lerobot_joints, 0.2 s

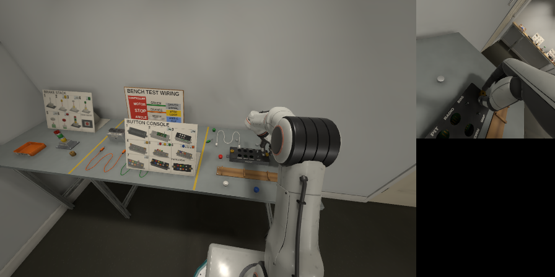R joints -2 30 94 -64 70 88, 682 -106 927, 0 -2 -100, 18 -98 2, 7, tips 19 45 177, 22 84 178, 10 64 98, -14 59 89, -31 57 80. Torso joints 504. Base. Head 8 41. Camera 25 168 1578, 75 11 -66, 14 -99 0
{"j1.pos": -2.4, "j2.pos": 30.0, "j3.pos": 93.6, "j4.pos": -64.2, "j5.pos": 69.6, "j6.pos": 87.6, "grip.pos": 5, "thumb_x.pos": 19.5, "thumb_y.pos": 45.1, "thumb_z.pos": 177.3, "index_x.pos": 22.4, "index_y.pos": 83.8, "index_z.pos": 178.5, "middle_x.pos": 9.6, "middle_y.pos": 63.7, "middle_z.pos": 97.9, "ring_x.pos": -13.8, "ring_y.pos": 58.9, "ring_z.pos": 88.6, "little_x.pos": -30.8, "little_y.pos": 57.4, "little_z.pos": 80.0, "t1.pos": 503.5, "forward.pos": 0.0, "left.pos": 0.0, "turn_left.pos": 0.0, "pan.pos": 8.1, "tilt.pos": 41.0}

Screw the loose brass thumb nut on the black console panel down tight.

{"j1.pos": -2.4, "j2.pos": 30.1, "j3.pos": 93.4, "j4.pos": -64.1, "j5.pos": 69.6, "j6.pos": 87.6, "grip.pos": 7, "thumb_x.pos": 23.5, "thumb_y.pos": 43.1, "thumb_z.pos": 176.3, "index_x.pos": 22.4, "index_y.pos": 86.8, "index_z.pos": 178.5, "middle_x.pos": 9.6, "middle_y.pos": 63.6, "middle_z.pos": 97.3, "ring_x.pos": -13.8, "ring_y.pos": 58.9, "ring_z.pos": 88.7, "little_x.pos": -30.5, "little_y.pos": 57.4, "little_z.pos": 80.1, "t1.pos": 503.5, "forward.pos": 0.0, "left.pos": 0.2, "turn_left.pos": 0.0, "pan.pos": 7.9, "tilt.pos": 41.0}
